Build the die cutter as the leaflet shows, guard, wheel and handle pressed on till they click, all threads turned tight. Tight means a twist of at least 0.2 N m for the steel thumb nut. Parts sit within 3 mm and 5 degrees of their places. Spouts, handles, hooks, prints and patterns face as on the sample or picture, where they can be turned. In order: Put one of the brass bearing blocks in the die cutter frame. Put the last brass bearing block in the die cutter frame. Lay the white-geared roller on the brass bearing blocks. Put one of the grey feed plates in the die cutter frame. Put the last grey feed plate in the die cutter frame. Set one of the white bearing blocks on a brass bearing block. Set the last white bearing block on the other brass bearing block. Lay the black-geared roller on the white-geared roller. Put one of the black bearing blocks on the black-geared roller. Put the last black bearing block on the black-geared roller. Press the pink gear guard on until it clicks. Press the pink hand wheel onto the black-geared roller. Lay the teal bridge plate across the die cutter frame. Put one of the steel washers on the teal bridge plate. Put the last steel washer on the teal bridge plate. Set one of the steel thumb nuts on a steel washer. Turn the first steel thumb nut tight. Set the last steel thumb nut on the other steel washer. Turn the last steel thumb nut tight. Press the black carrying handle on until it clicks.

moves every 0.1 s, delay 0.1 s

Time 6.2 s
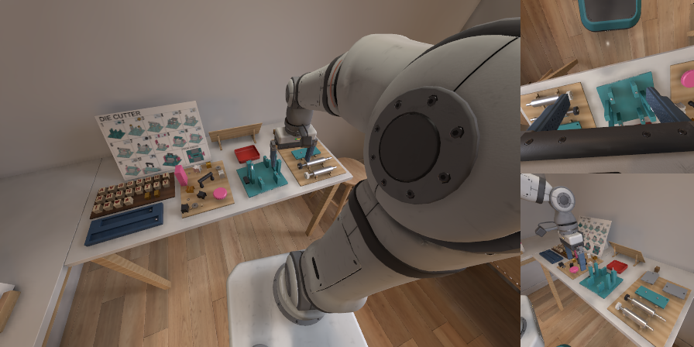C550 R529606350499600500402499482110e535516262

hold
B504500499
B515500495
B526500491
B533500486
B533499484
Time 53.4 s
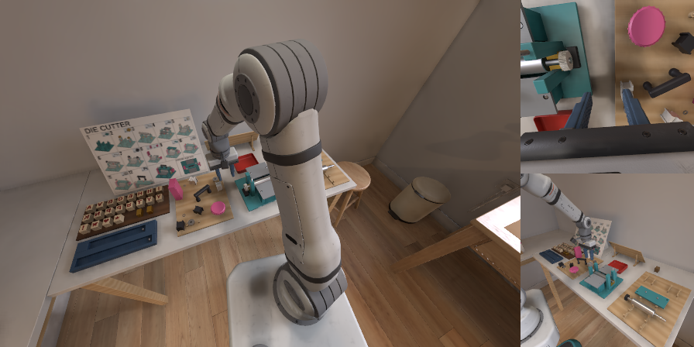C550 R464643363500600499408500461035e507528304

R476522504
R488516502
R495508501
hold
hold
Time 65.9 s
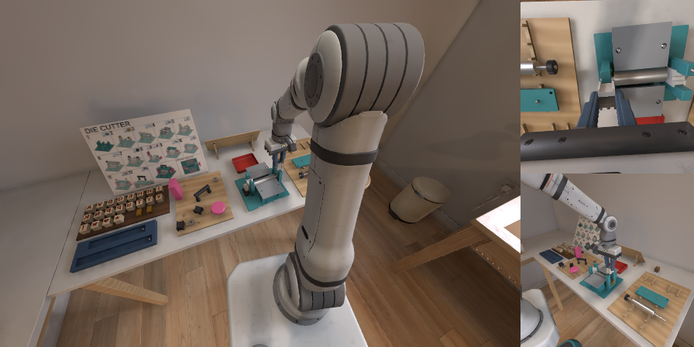C550 R523633374499600500409499459022e531522298

R500508500
R500513499
R500519500
R500523500
R500524500
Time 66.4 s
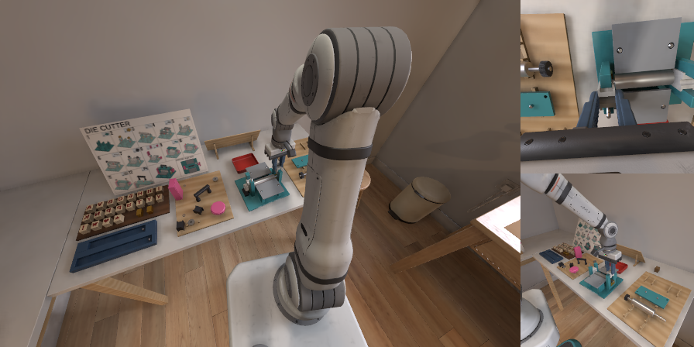C550 R523641375499600500409499459022e531523303

R500520500
R500514500
R500507500
hold
hold
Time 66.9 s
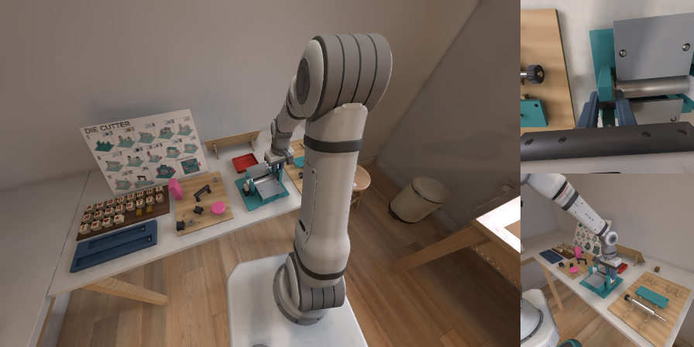C550 R523648375499600500409499459022e531525307

R500500500500500500510
R500500500500500500509
hold
hold
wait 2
R500494500
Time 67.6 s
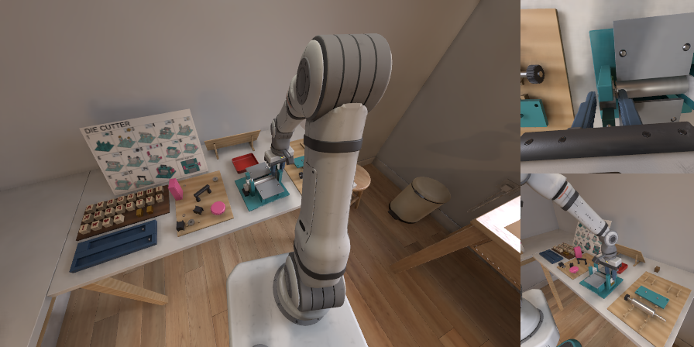C550 R523648375499600500409499459031e531525307

R500482500
R500475500500498500500
R501475500500495500500
R503481500499490500500
R506485501500485500500
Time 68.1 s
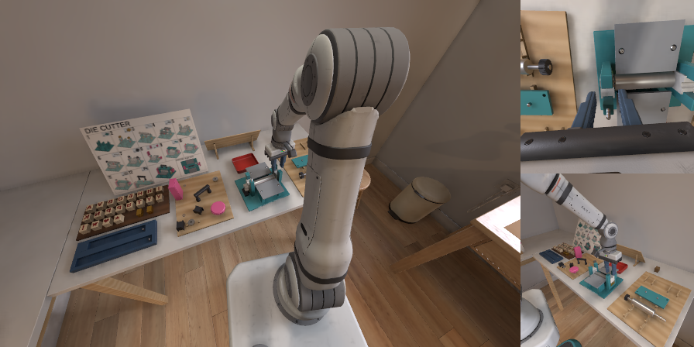C550 R523637375499600500412499452031e531523301

R510490503500482500513
R514494504500481500500
R520498506500481500500
R525501507500481500500
R528504507500482500500
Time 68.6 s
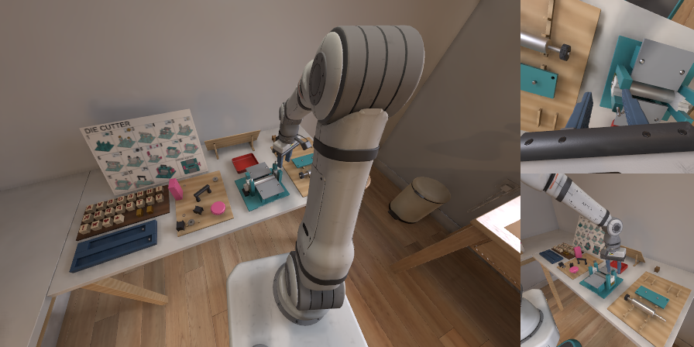C550 R532635377498600500433499425044e534523301

R528506507500482499500
R527506507500482499500
R526506508500481500500
R526507508500481500500
R526507507500481500500
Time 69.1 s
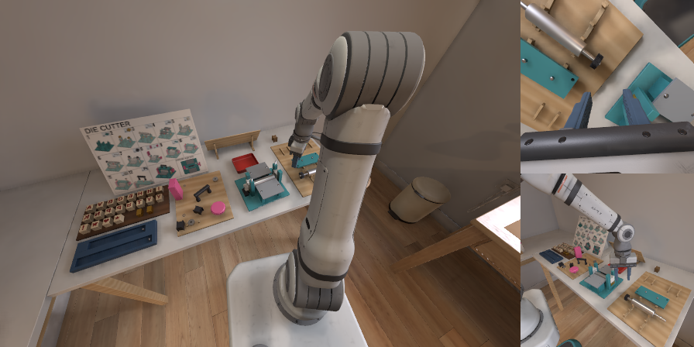C550 R547638382499600500465499406044e539525306

R526506506500481500500
R526506507501481500500
R527507508501482499500
R529508508500483499500
R530508508500482500500
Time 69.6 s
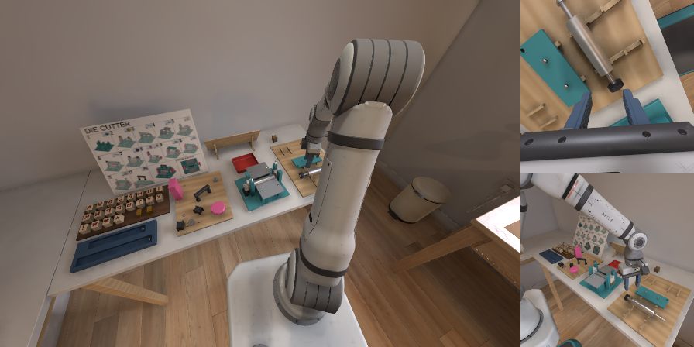C550 R560642385499600500494500400044e545528312

R529509508500482500500
R526509507501482499500
R520510505500482499500
R513509504500483500500
R507510502500486500500
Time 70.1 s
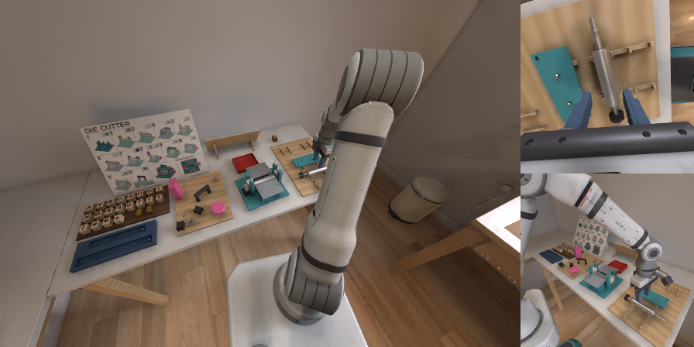C550 R572647389499600500529500404044e551532317

R503508501501491500500
hold
R500501500500499500500
hold
hold
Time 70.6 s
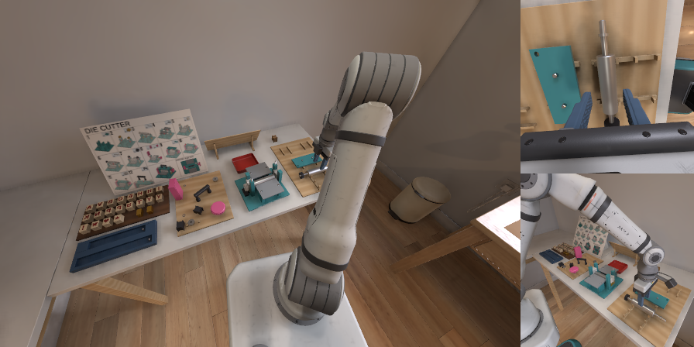C550 R573649389499600500535500406044e552533319

R500508499
R501516499
R501522499
R500521500
R500518500
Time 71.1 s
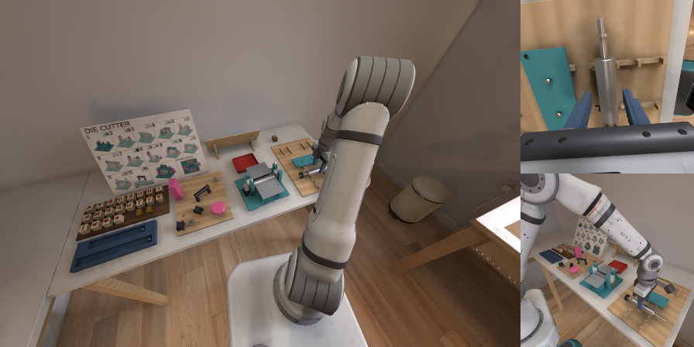C550 R573658388499600500535500406044e553536323

R500513500
R500508499
hold
hold
R500499500500500500460
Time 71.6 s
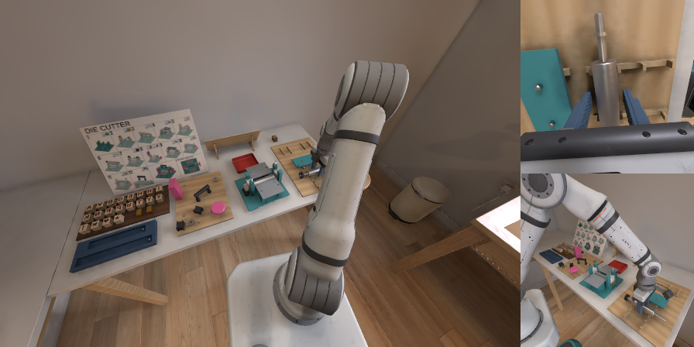C550 R573661388499600500535500406044e554537325

R500499500500500500460
R500499500500500500460
hold
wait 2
R500498501
R500489501
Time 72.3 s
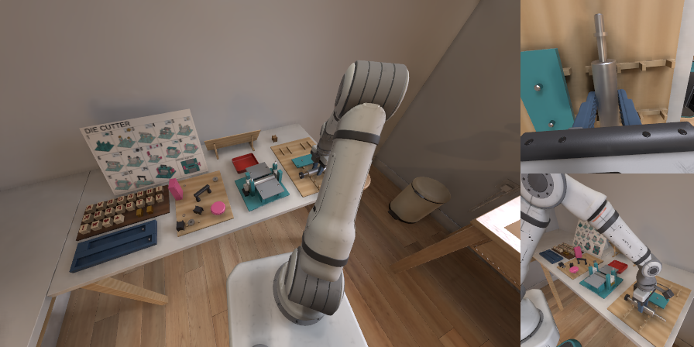C550 R573661388499600500535500406029e554537325

R499476500
R494461498501499500500
R487451495
R475452492500499500500
R464459489
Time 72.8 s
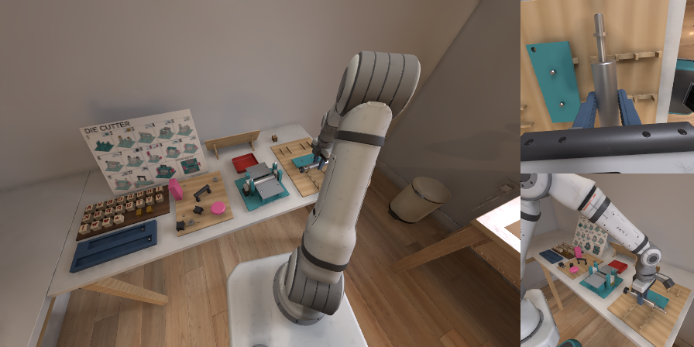C550 R569644387499600501536501407029e548529313

R455468486500499500500
R451474484500498500500
R450477483
R450477484
R450477484499499501500
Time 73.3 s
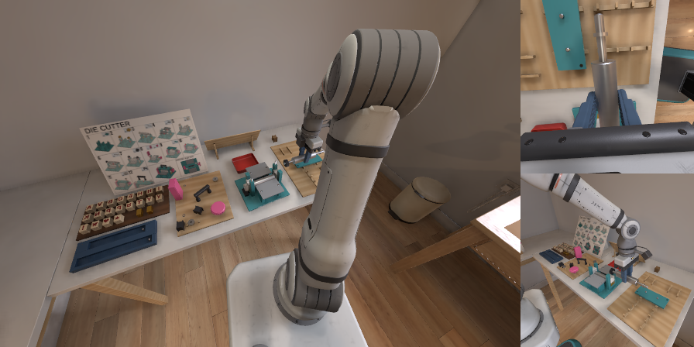C550 R545630379500600501538501407029e537522299

R449477484
R449478484
R449480484500499500500
R450490484500498500500
R453505486
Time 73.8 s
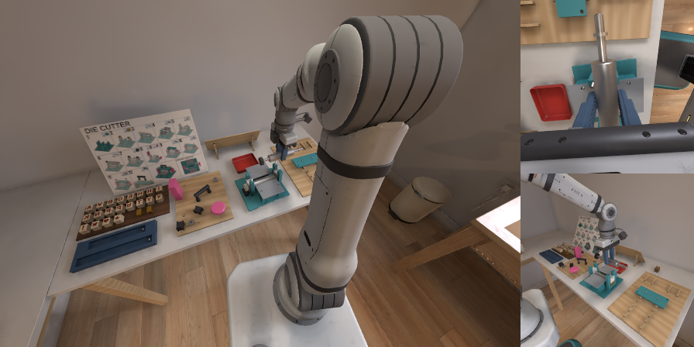C550 R519620371500600500539500408029e531519289

R468526490500499501500
R484540495500499501500
R495538498
R499526499499499500500
R500512499
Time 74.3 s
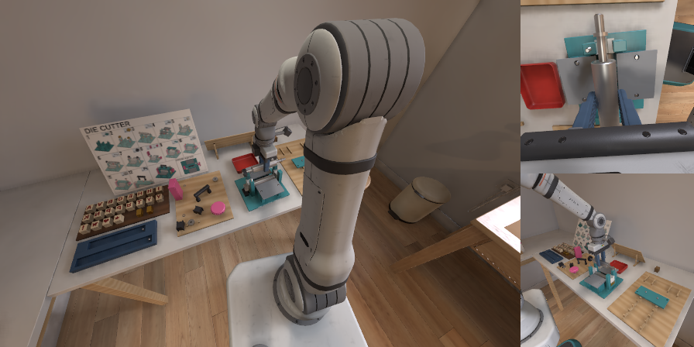C550 R508636367500600499541500409029e527521296

hold
hold
hold
hold
R500505499
R500512498501500500500
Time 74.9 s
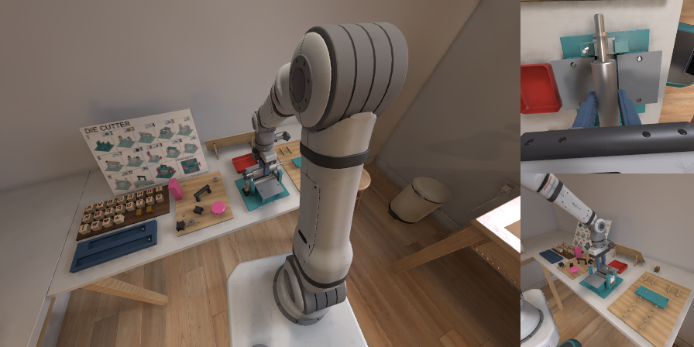C550 R508637368500600499542500409029e527522297

R500515498
R500513499
R500510500
R500508500
R500506499
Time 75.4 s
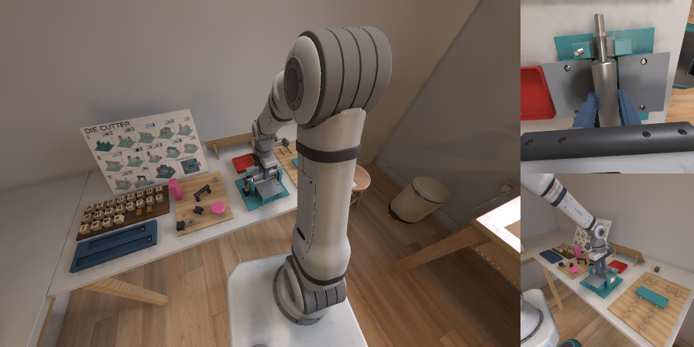C550 R508645367500600500542500409029e525523301

R500504499
R500502500
hold
hold
R501500500500500499510
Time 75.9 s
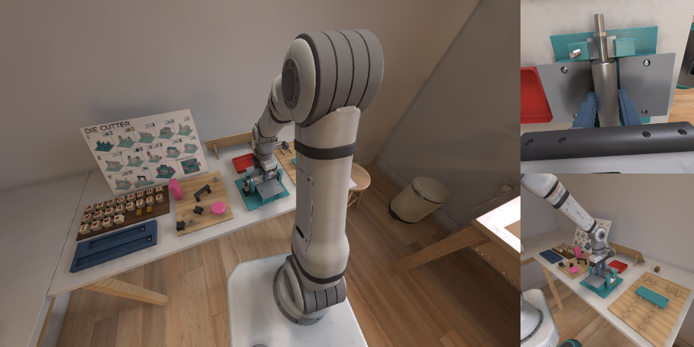C550 R507647367499600500542500409029e525524303

R501500500500500499509
hold
hold
R500499499
R500489500
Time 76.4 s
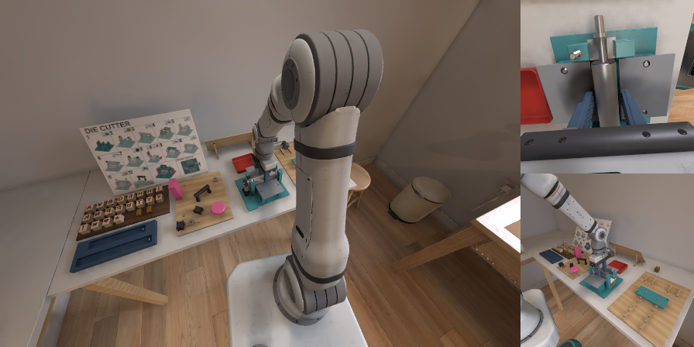C550 R508647367500600500542500409038e525524303

R499477500500501500500
R497464498500505500500
R491458495500509500500
R478465490500513500500
R465479483500515500497
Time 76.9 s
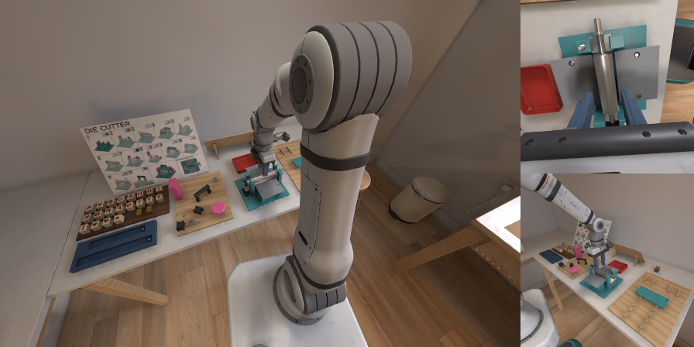C550 R505632366500600500533500406038e527520292

R457496480500514500500
R454507478500512501500
R454512478499511501500
R454513477499510501500
R453514477500511500500
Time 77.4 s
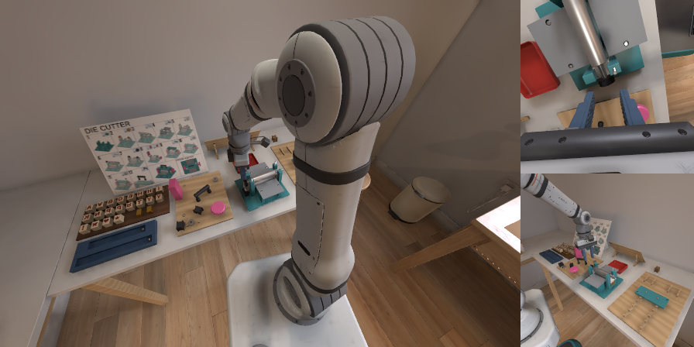C550 R480633354500600500509500400035e520520290

R453514477500511500500
R454513478500511501500
R454513479500510501500
R454513478500510501500
R454515478499510501500
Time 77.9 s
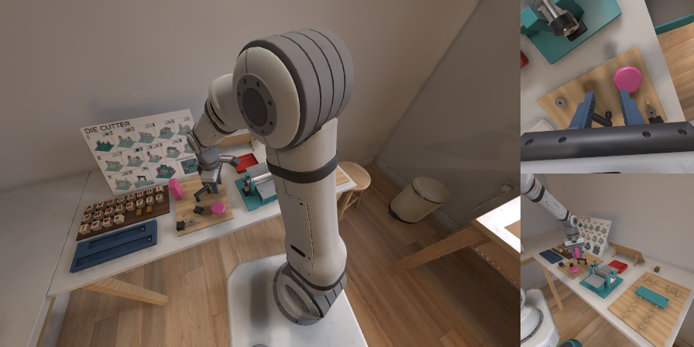C550 R456640342501600500489500401035e508523292

R457518479499511501500
R463522482500511501500
R475524488500509501500
R488523494500507501500
R496514498
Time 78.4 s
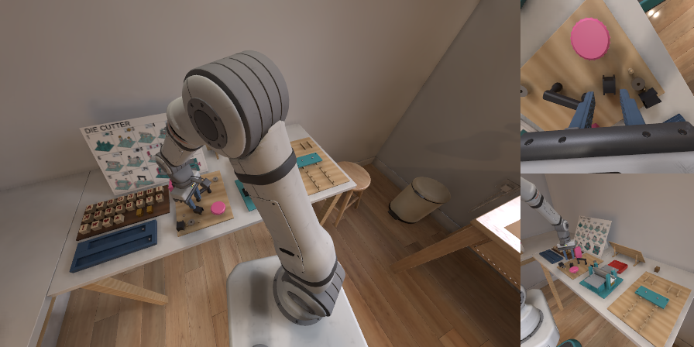C550 R440649334500600500474500404035e495529295

R499505499500501500500
hold
hold
R501506501
R502513502
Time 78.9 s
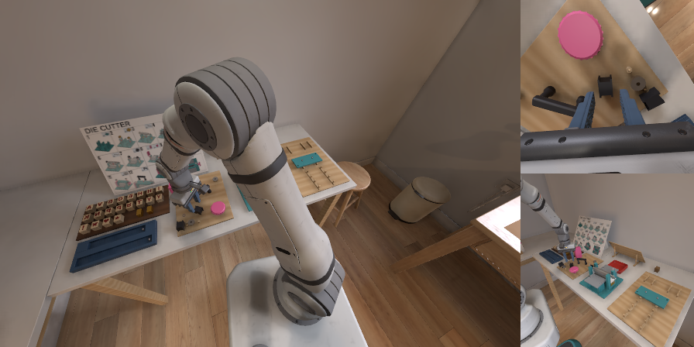C550 R439653334500600500471500404035e494530296

R502516501
R501514501
R501509500
R500505500
hold
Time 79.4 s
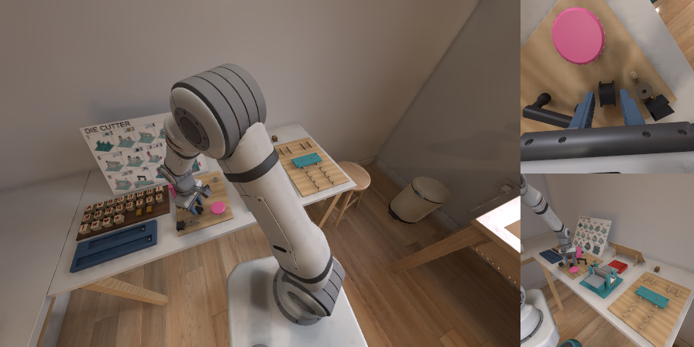C550 R440659334500600500471500404035e491532298

R500500500
R500500500500500500465
hold
hold
hold
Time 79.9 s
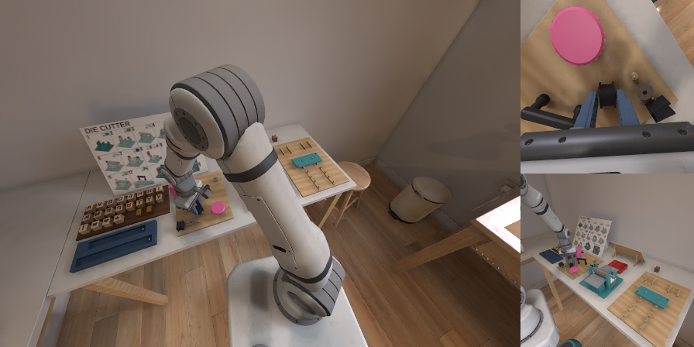C550 R440659334500600500471500404022e491532298

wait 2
R500498500
R501488501
R503477502500501500500
R511466505500505500500
R520461509500510500500
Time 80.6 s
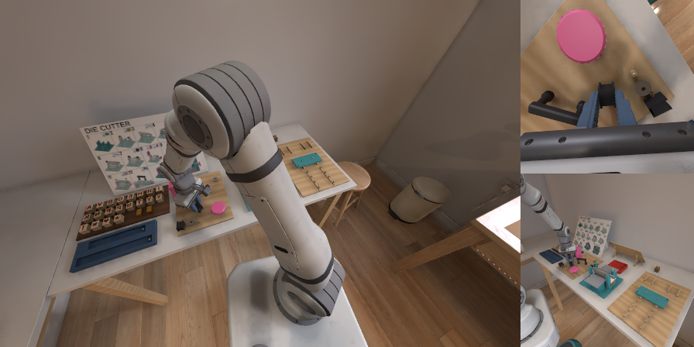C550 R441653335500600500470500404022e496528295

R529462514500513500500
R535467517500513500500
R538470519500513500500
R540471520500513499500
R541472520500514499500
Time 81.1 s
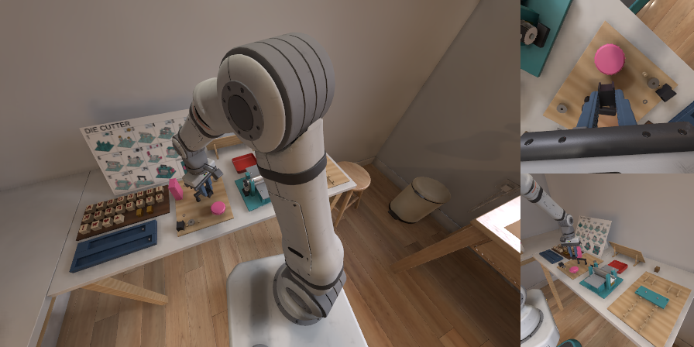C550 R458635343499600500450499414022e513521289

R540473520500514499500
R540472519500514499500
R540472520500514499500
R540475520500514500500
R539480519500515500500
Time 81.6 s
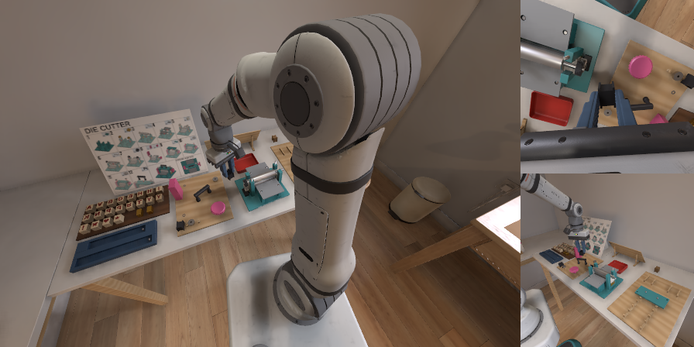C550 R481619355499600499428499431022e524518284

R534494516500516499500
R526511513500517499500
R516529509500516499500
R507537504500513500500
R502534500501509500500
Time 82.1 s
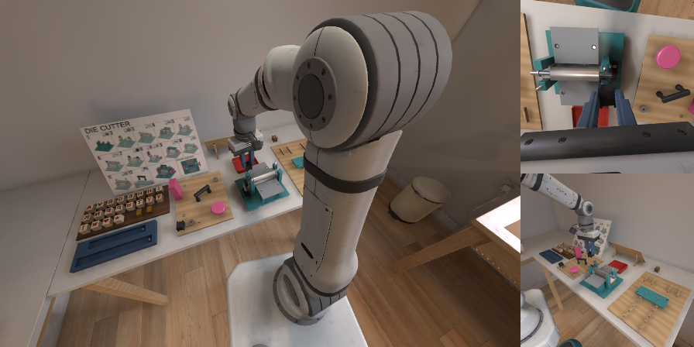C550 R493624361500600499412499452022e525519289

R500524500501506500500
R500512500
hold
R500500499
hold
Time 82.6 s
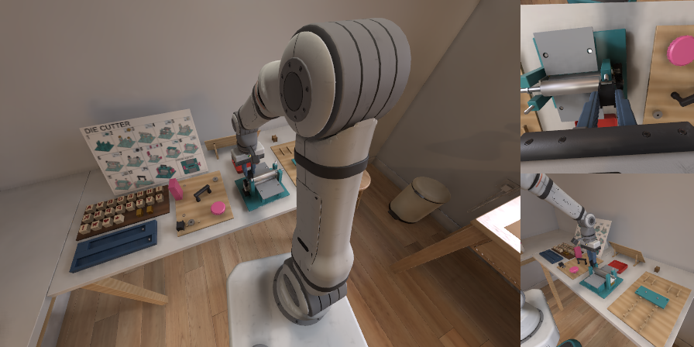C550 R493633361499600500409499459022e524520292

hold
R500501499
R500503498
R500506498
R500507499
